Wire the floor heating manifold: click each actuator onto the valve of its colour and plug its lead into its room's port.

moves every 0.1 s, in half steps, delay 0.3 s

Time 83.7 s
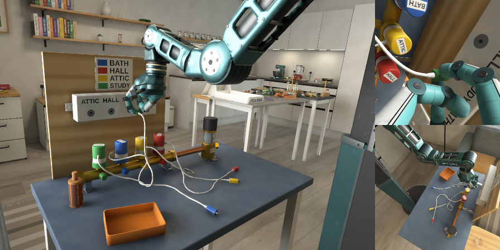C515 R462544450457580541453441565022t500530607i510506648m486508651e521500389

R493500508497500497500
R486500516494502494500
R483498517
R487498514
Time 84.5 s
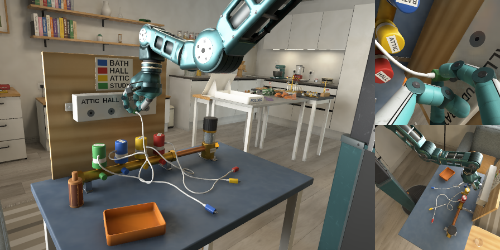C515 R459544454459582539452444567022t500530607i510506648m486508651e516494394

R489500513
R486500516500500500500
R485498518
R485498520
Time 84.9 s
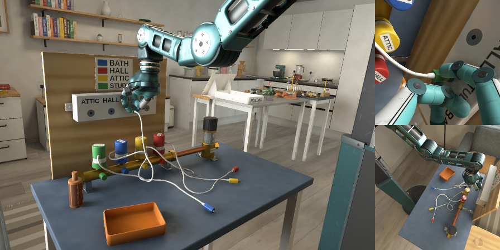C515 R458544456460583539452445568022t500530607i510506648m486508651e515491395

R485500518
hold
hold
hold
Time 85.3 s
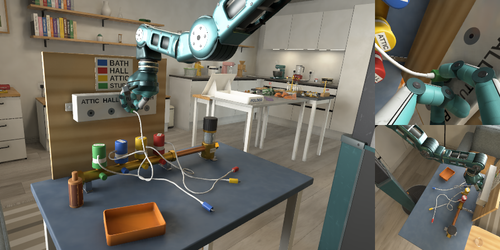C515 R457544457460583538451445568022t500530607i510506648m486508651e513488397

hold
hold
hold
hold
